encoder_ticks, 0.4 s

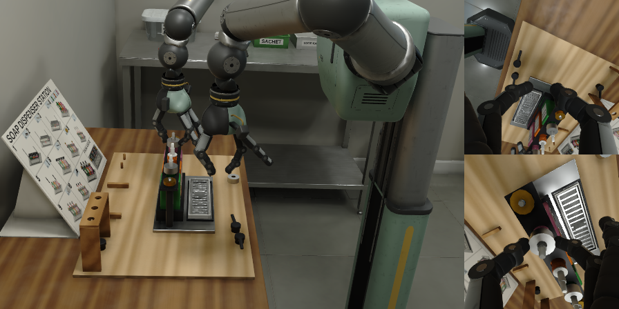R joints 105 18 -112 99 -71 12 11, 510 -68 170, -1 0 -100, -93 36 1, 28, tips 0 -23 144, 23 78 145, 0 22 146, -23 87 141. L joints 133 51 -128 135 -70 16 7, 395 251 251, 0 0 -100, 94 33 0, 21, tips 0 20 145, 23 -102 129, 0 -19 147, -23 -103 129. Torso joints 838. Base. Camera 453 1257 764, -7 -90 -43, -100 5 6
3241,2257,769,3178,1246,2179,2177,28,0,-23,144,23,78,145,0,22,146,-23,87,141,3563,2630,591,3579,1247,2233,2123,21,0,20,145,23,-102,129,0,-19,147,-23,-103,129,838,0,0,2048

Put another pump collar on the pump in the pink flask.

3243,2257,767,3176,1249,2183,2477,15,0,-24,144,23,78,145,0,23,146,-23,88,141,3564,2630,591,3578,1247,2234,2122,22,0,20,145,23,-103,129,0,-19,147,-23,-103,129,837,0,0,2048
